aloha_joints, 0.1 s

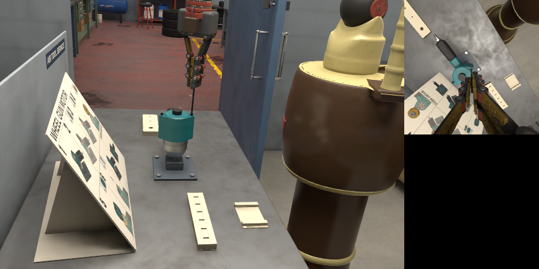R joints -26 6 35 100 0 38 -46, 484 221 269, 1 0 -100, -95 32 -1, 3. Torso joints 409. Base. Camera 364 1201 527, 8 -92 -39, -99 -12 8
[-0.453, 0.112, 0.609, 1.738, -0.001, 0.670, -0.795, 0.02, 0.409, 0.000, 0.000, 0.000]

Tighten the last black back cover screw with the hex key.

[-0.450, 0.117, 0.609, 1.732, -0.007, 0.674, -0.288, 0.00, 0.409, 0.000, 0.000, 0.000]
